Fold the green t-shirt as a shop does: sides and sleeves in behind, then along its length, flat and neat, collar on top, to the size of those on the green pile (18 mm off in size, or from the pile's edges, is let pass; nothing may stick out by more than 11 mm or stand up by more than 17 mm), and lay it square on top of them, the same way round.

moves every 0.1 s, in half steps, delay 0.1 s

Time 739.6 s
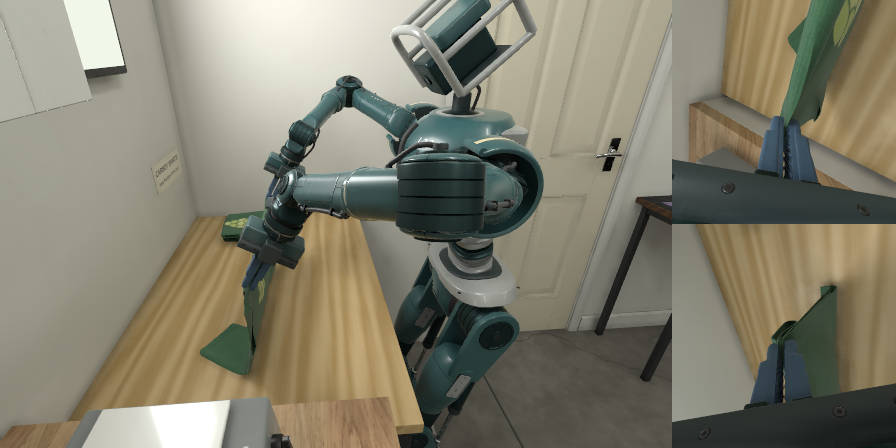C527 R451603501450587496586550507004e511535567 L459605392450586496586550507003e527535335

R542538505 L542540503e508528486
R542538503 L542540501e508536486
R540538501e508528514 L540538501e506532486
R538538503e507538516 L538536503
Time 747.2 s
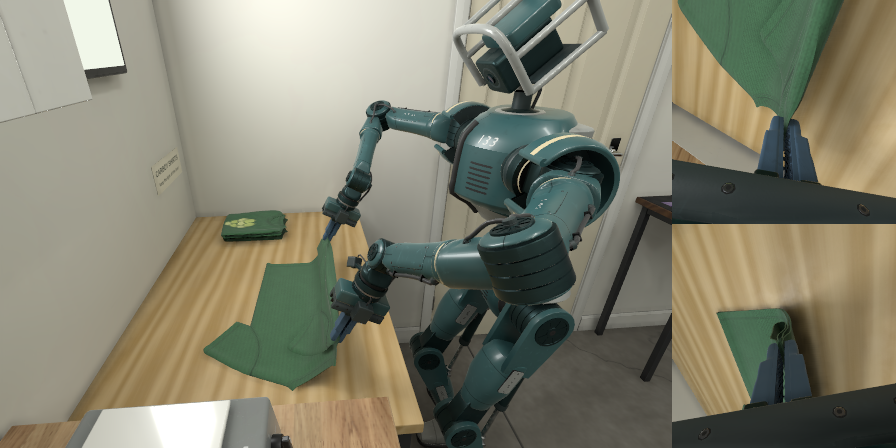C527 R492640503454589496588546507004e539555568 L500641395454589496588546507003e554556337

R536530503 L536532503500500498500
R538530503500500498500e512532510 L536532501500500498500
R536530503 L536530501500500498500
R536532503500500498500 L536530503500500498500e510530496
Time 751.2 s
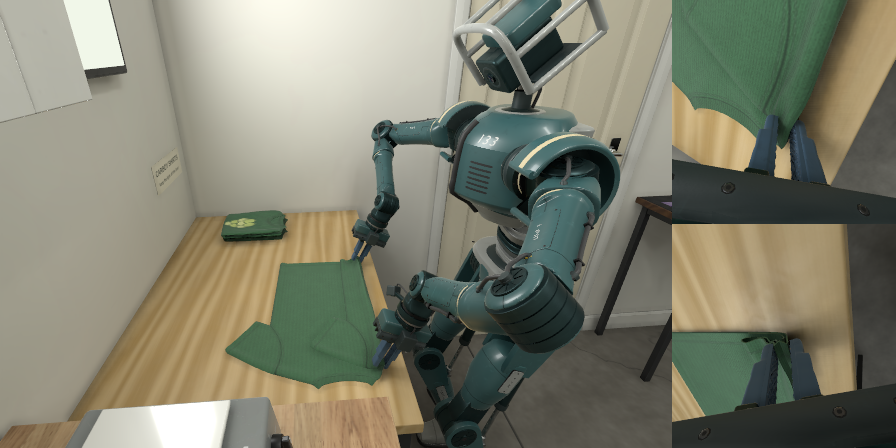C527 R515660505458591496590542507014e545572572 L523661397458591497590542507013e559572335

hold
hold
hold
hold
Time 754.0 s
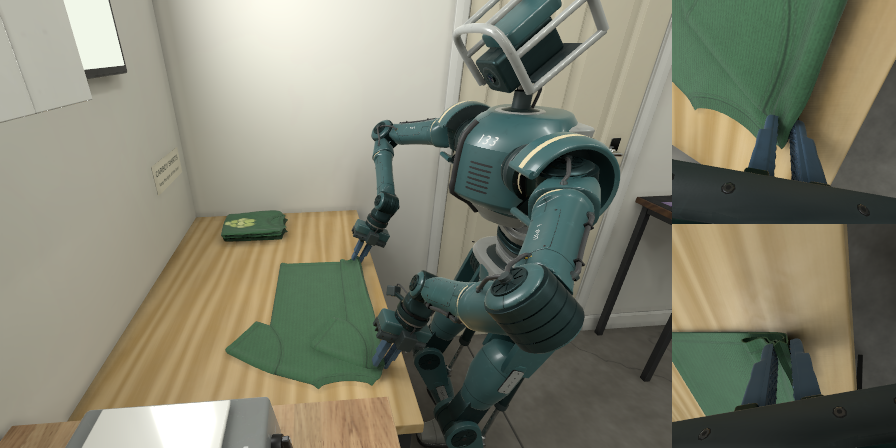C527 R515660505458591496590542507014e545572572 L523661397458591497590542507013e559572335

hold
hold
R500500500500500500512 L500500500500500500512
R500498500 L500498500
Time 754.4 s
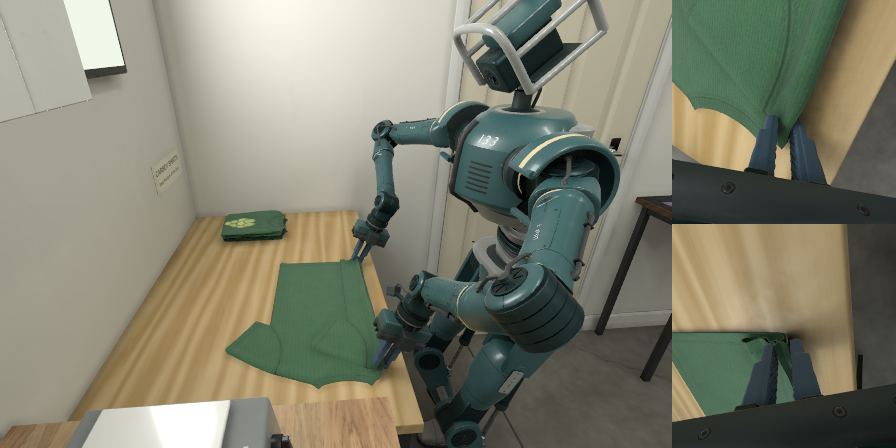C527 R515660505458591496590543507015e545572572 L523661397458591497590542507013e559572335

hold
hold
hold
hold
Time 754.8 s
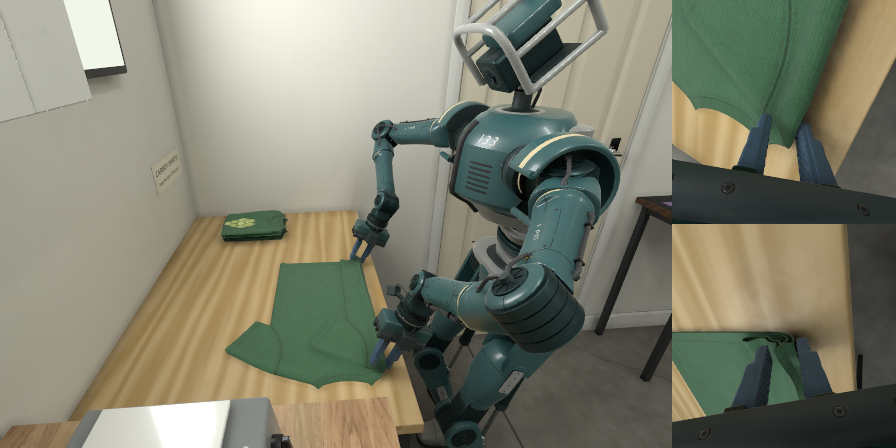C527 R515660505458591496590542507026e545572572 L523661397458591497590542507025e559572335

R502498500 L502498500
R504492500 L504492500
R508484502500500500503 L508484502500500500503
R510476502 L512476502
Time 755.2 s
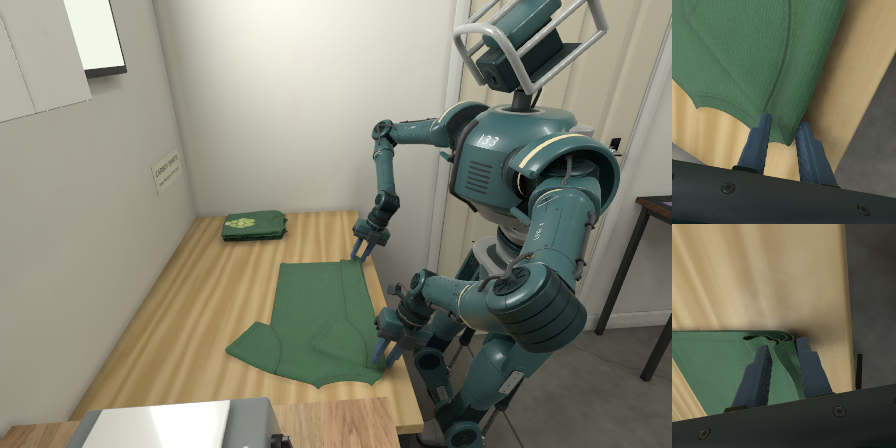C527 R516659505458591496590542507026e545572573 L524660397458591497590542507025e559571335

R512474500500500500504 L512474502500500500504
R510478500 L510480500
R506484502502500498500 L506484500500500498500
R500486500502500494500 L500484500500500494500
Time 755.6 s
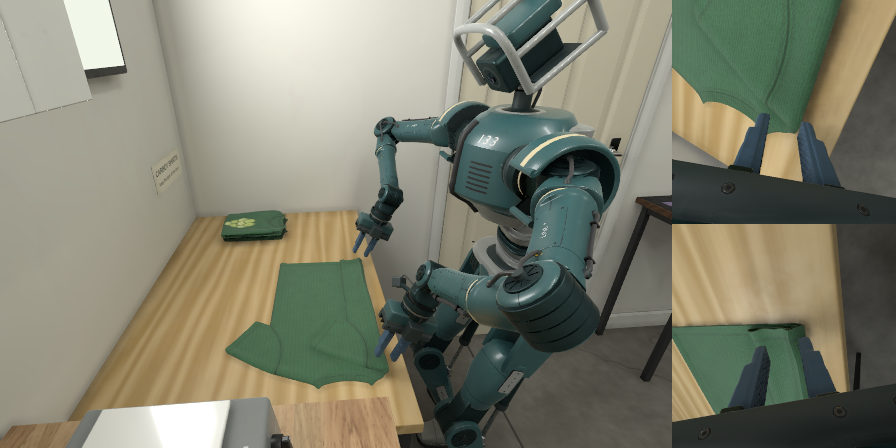C527 R518654506458591497590542507030e547570574 L526655397458591497590542507029e561570333

R492482498502500488503 L492480500502500488503
R488476498501500484500 L488476500501500484500
R486470498501500482500 L486470500501500482500
R486468500501502480500 L486468500501500482500
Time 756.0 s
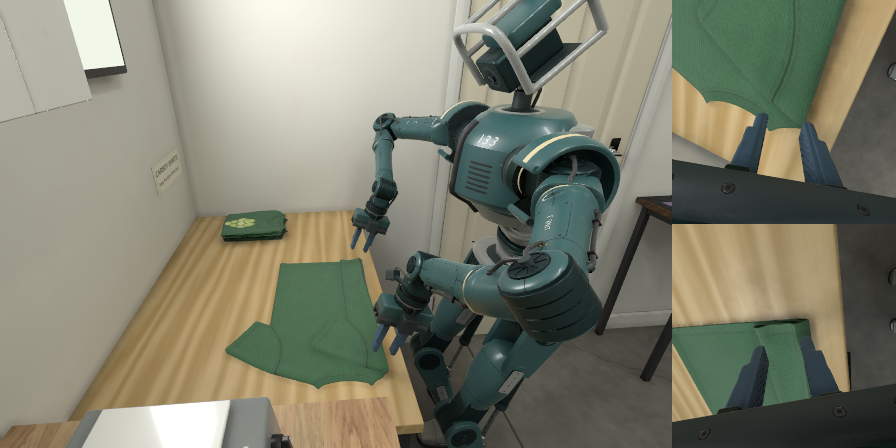C527 R516649505467594498594534507033e546566574 L525650397467594497594533507032e561566333

R488470500501502482503 L488470500501500482503
R490476498502500486500e488474492 L490476500501500484500
R492484498502500490500 L494484500502500490500e492478502
R496492500 L498492500e496486502
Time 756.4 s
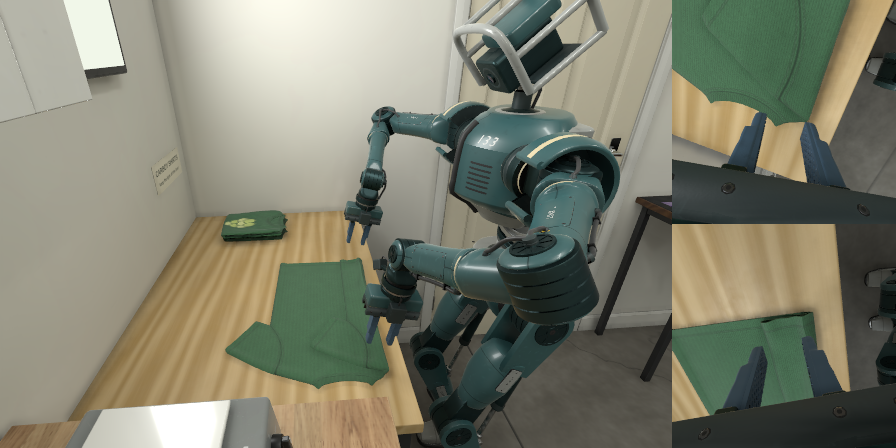C527 R514643505478598499597522507036e544561573 L522645397479598498597522507035e559560334

hold
L500500500
hold
B503500500
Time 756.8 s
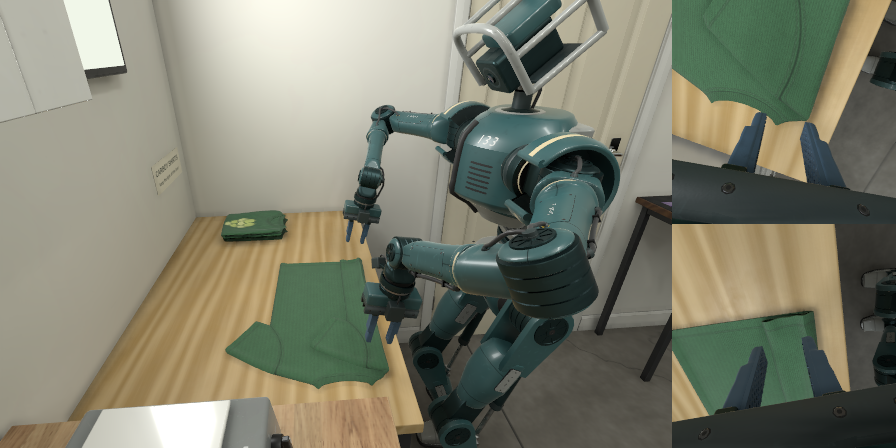C527 R514643505479598499598521507036e544559573 L522644397479598498598521507035e559558334

B513500500
B529500500
L496502500500502498500 B543500500
B551500501
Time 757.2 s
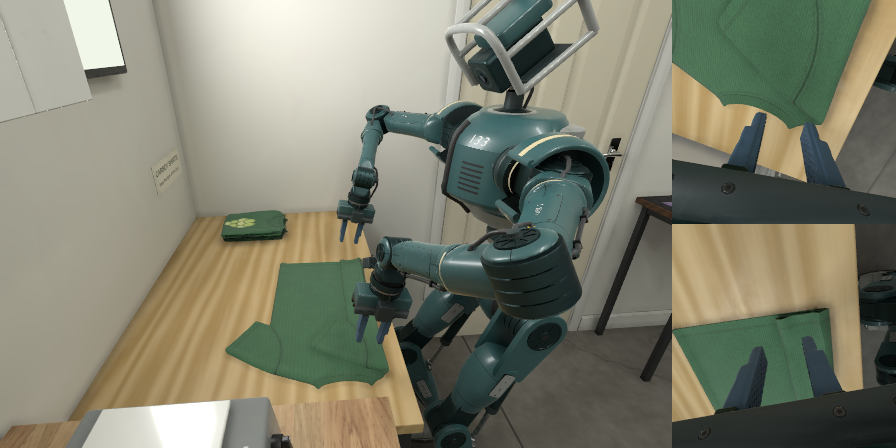C527 R506642505479598499597521507036e538559572 L514644396479598498597521507035e553558334

B550500501
B543500500
B530500500
B513500500
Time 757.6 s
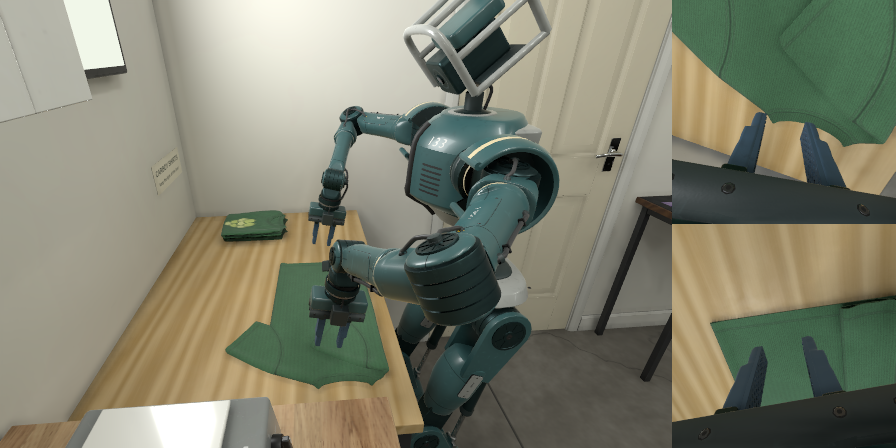C527 R485643503480598499598520507036e517559571 L493644395480598498598520507035e532558332

hold
hold
R496502500500500500500 L492502504500500500500 B501500500
R488506500500500498500 L478506507500500498500
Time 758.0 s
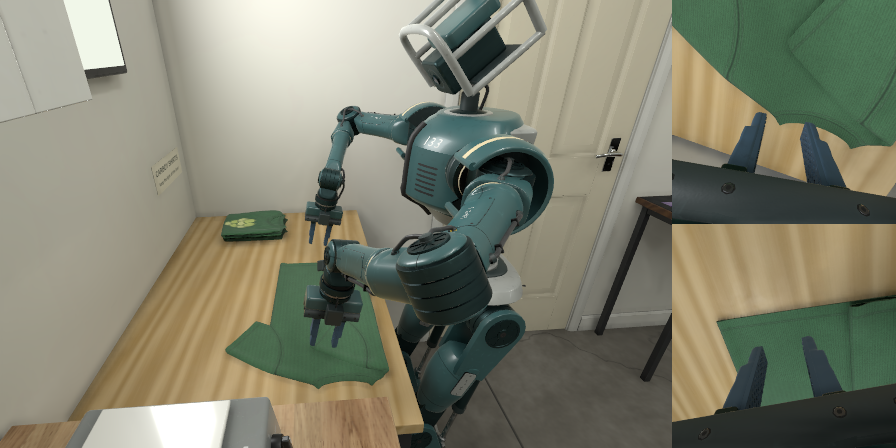C527 R484642503479598499598521507036e513559571 L492644395479598498598521507035e529558332

R484508501500500496500 L466508511500500496500
R484508501500500496500 L460508515500500496500
R480512501500500494500 L453510518502500494500
R474514501500500494500 L445512520502500494500
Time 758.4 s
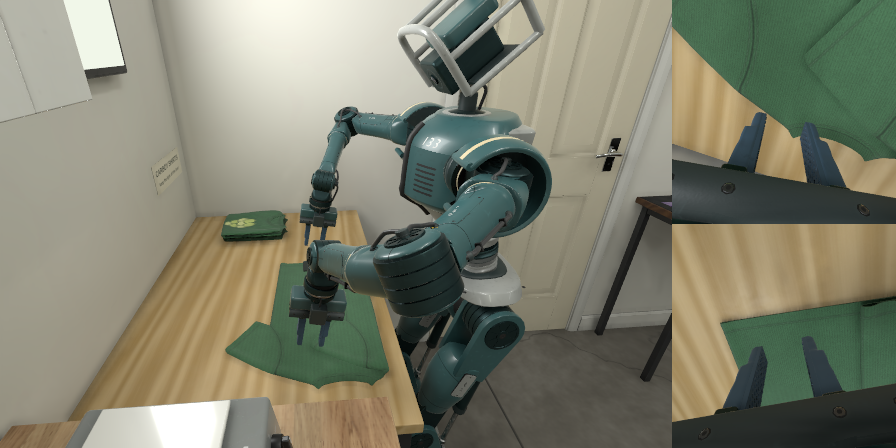C527 R480644503482598499598518507036e512560569 L484645398482598498598518507035e523559336

R472514499500500494500 L443514520500500494500
R472514501500500494500 L443512522500500494500
R472514501500500492500 L443512522502500494500
R474514501502500492500 L443512522502500494500
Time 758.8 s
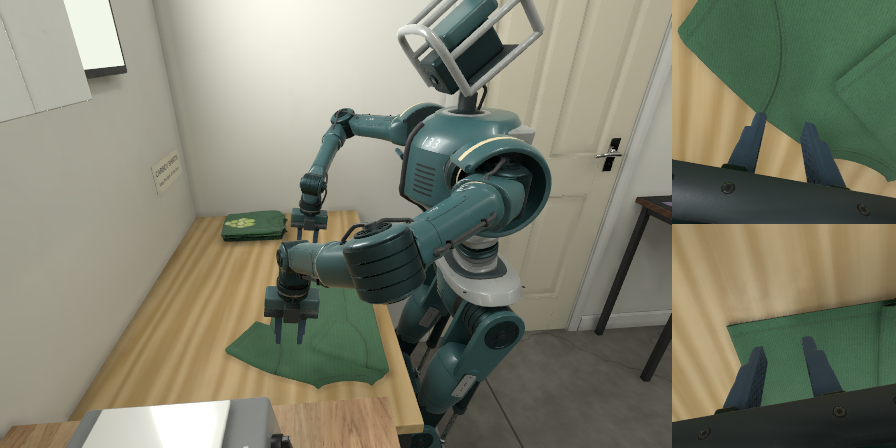C527 R474648503487599499599513507036e509561567 L472648402488599499599512507035e515560343

R474512501502500494500 L441512520502500494500e465506543
R474512501500500494500e485500484 L443514520500500494500
R472514501500500494500 L441512522500500496500
R472514501500500494500 L443512522500500496500
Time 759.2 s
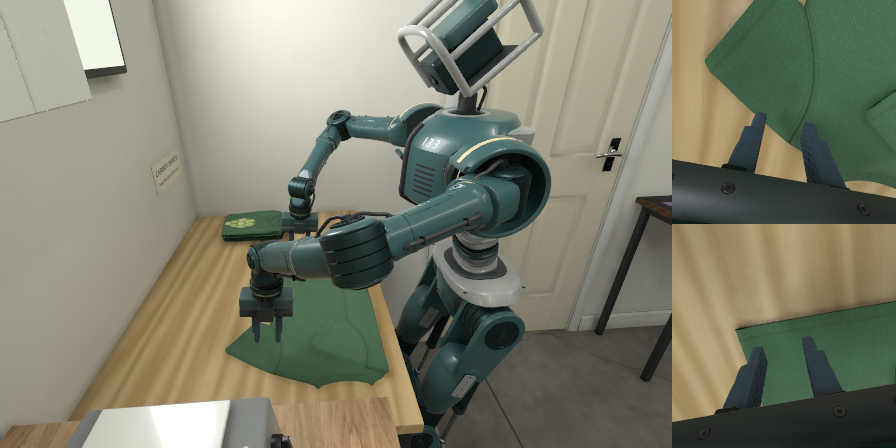C527 R468650503492600500599508507036e505561563 L459651407493600499599507507035e507562353

R474514501500500494500 L443514520502500494500
R474512501500500494500 L443512520502500494500
R476512501500500494500 L449512518500500496500
R480510501500500496500 L456510515500500496500
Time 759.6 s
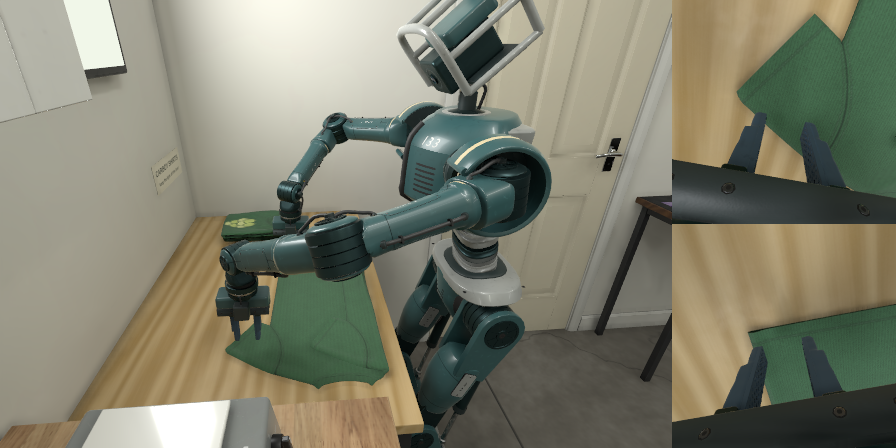C527 R462653503497600500600503507036e502563559 L447654411497600500600503507035e501567365

R484508501 L466508513
R490506500502500498500 L476506509500500498500
R494502500 L486502504
hold
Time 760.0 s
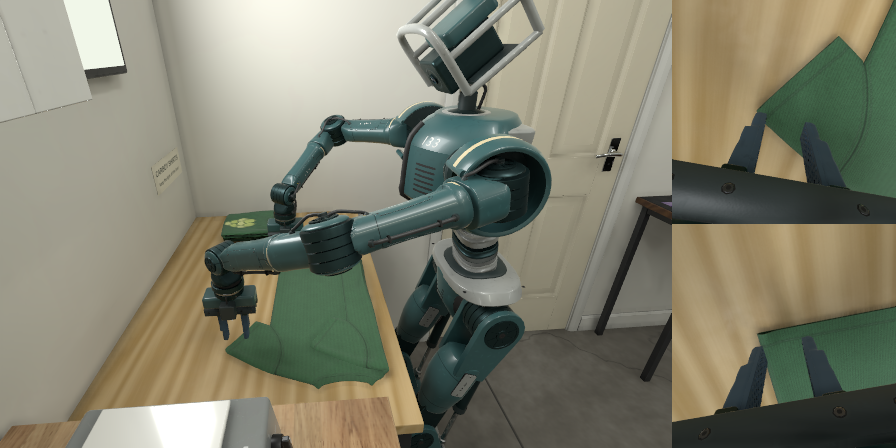C527 R459655503500600500600500507036e500564556 L440656414500600500600500507035e498571374

hold
hold
R500510498 L500508498
R498518498498498500500 L498518496
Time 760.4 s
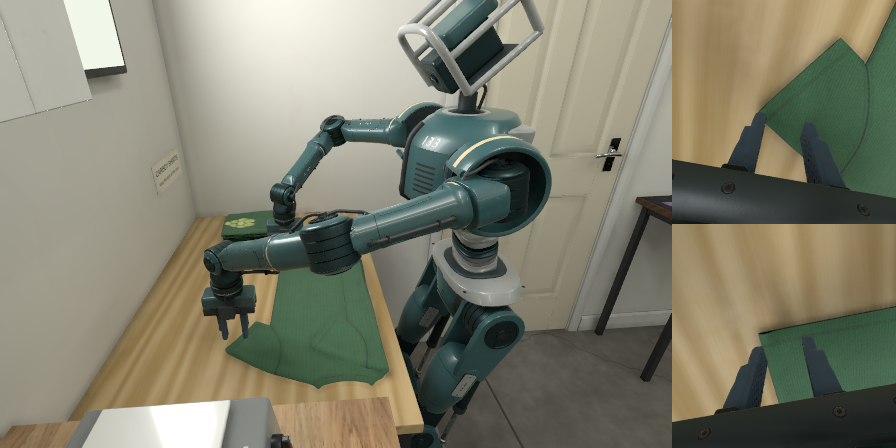C527 R459655503499600500600501507036e500564556 L440656414500600500600500507035e498571375

R498524498 L498524496
R496524498 L496524496
R498524498 L498524496500498500500
R498520500 L498522498
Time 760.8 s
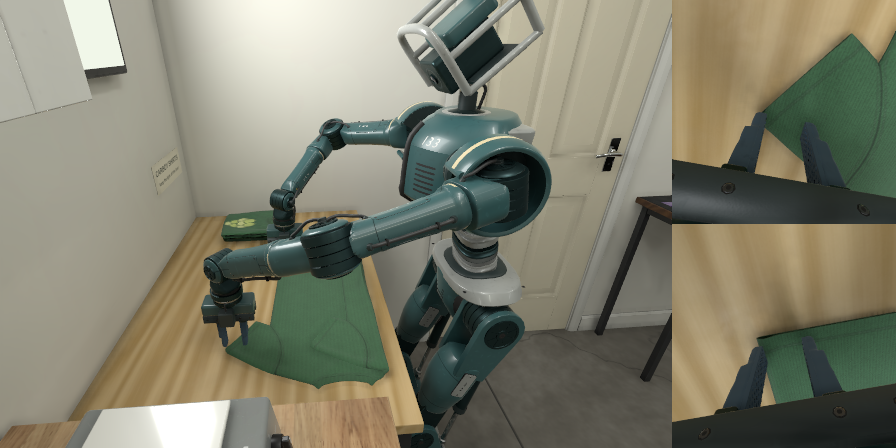C527 R458661503500600499600500508036e499568554 L440662413500600500600500508035e498575377

R500512500
R500504500500500498500 L500504500
hold
hold
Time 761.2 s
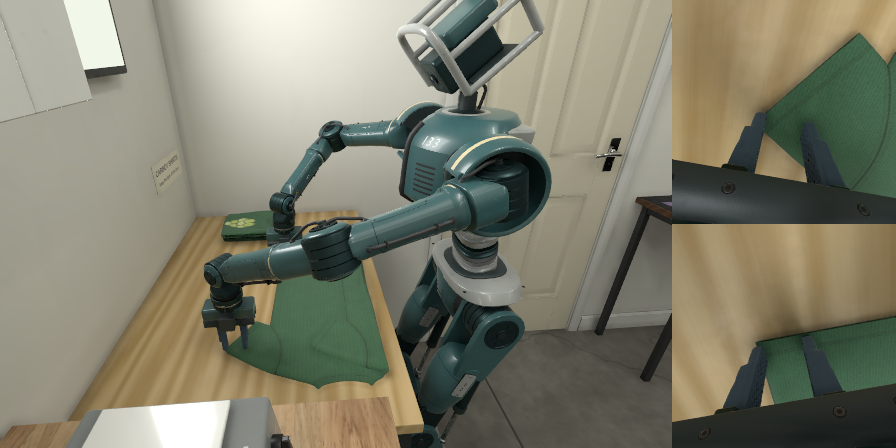C527 R458662503500600499600500508036e499568554 L439663413500600500600500508035e498576377

hold
R500502500 L500502500
R500504500 L500506500
R500506500 L500508500
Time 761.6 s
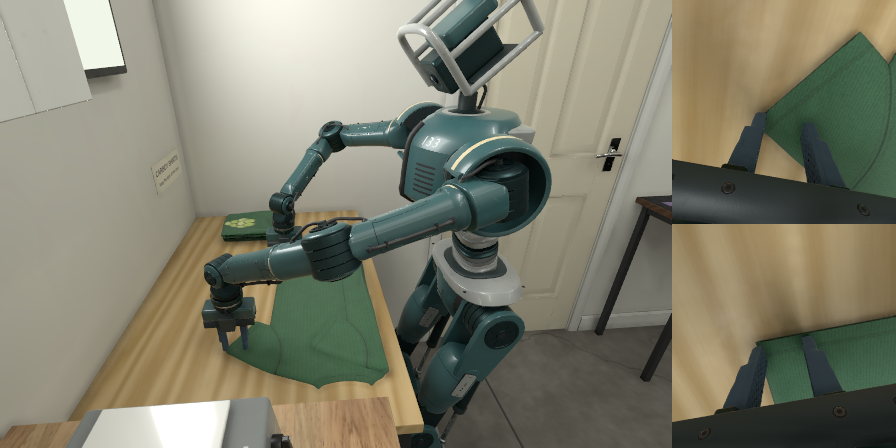C527 R458663503500600499600500508036e499569554 L439664413500600500600500508035e498576377

R500508500 L500506500
R500508500 L498506500
R500506500 L498506500
R500506500 L500508500
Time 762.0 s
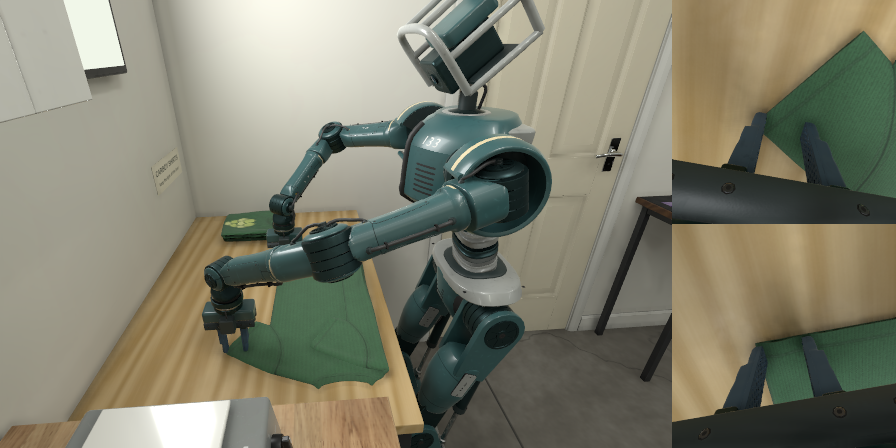C527 R458664503500600499600500508036e499569553 L439665413500600500600500508036e498577378

R500508500
L500508500
R500506500
hold
